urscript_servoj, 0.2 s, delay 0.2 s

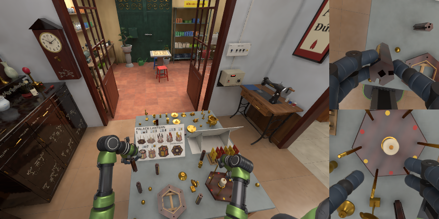R joints 32 1 103 25 -73 126, 483 -441 1016, 3 -16 -99, -95 -31 2, 49, tips 0 -34 145, 12 33 147, -12 33 147. L joints -3 12 114 40 -105 113, 542 129 1156, 18 1 -98, 9 -100 0, 17, tips 0 17 145, 12 -16 146, -12 -20 146. Torso joints 822. Base. Head -6 38. Camera 120 -11 1841, 78 -9 -61, -11 -99 0
servoj([0.5586, 0.0179, 1.8060, 0.4290, -1.2733, 2.1969]) # right
rq_move(156) # right
set_thumb([0.000, -0.034, 0.145]) # right
set_index([0.012, 0.033, 0.147]) # right
set_middle([-0.012, 0.033, 0.147]) # right
servoj([-0.0573, 0.2106, 1.9911, 0.6929, -1.8293, 1.9718]) # left
rq_move(220) # left
set_thumb([0.000, 0.017, 0.145]) # left
set_index([0.012, -0.016, 0.146]) # left
set_middle([-0.012, -0.020, 0.146]) # left
set_torso([0.822])
set_base([0.000, 0.000, 0.0000])
set_head([-0.1104, 0.6601])

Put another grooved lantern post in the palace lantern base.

servoj([0.2754, 0.0170, 1.8191, 0.3654, -1.2684, 2.3149]) # right
rq_move(155) # right
set_thumb([0.000, -0.033, 0.145]) # right
set_index([0.012, 0.033, 0.146]) # right
servoj([-0.0566, 0.2137, 1.9886, 0.6962, -1.8358, 1.9665]) # left
rq_move(250) # left
set_thumb([0.000, 0.009, 0.143]) # left
set_index([0.012, -0.014, 0.146]) # left
set_middle([-0.012, -0.009, 0.142]) # left
set_base([0.000, 0.000, -0.0001])
